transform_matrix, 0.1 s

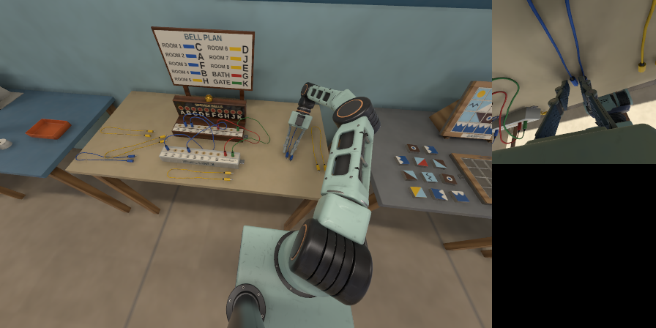R 528 -8 29, -60 19 -78, -30 -96 0, 25. Base. Camera -10 144 687, 54 7 -84, 13 -99 0
matrix: 0.744 -0.296 -0.599 0.528 -0.228 -0.955 0.189 -0.008 -0.628 -0.004 -0.778 0.029; gripper: 0.025
base: 0.000 0.000 0.000

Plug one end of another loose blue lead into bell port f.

matrix: 0.744 -0.297 -0.598 0.522 -0.228 -0.955 0.190 -0.005 -0.628 -0.005 -0.778 0.027
